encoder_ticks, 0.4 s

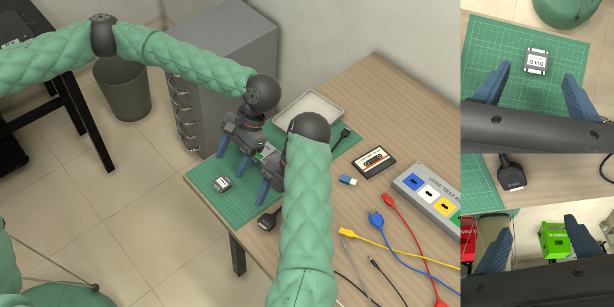R joints 97 48 -103 99 -69 106 -142, 709 -294 103, -49 -12 -86, 24 -97 0, 68. L joints 79 16 -81 87 108 -102 -100, 708 -109 74, -50 -5 -87, -10 99 0, 68. Torso joints 551. Camera 396 -703 1009, 28 53 -80, 85 -53 -5
3157,2598,876,3180,1265,3254,431,68,2947,2231,1129,3037,3280,890,906,68,551

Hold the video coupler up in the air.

3157,2598,876,3179,1265,3254,431,68,2944,2232,1128,3039,3277,892,906,68,551
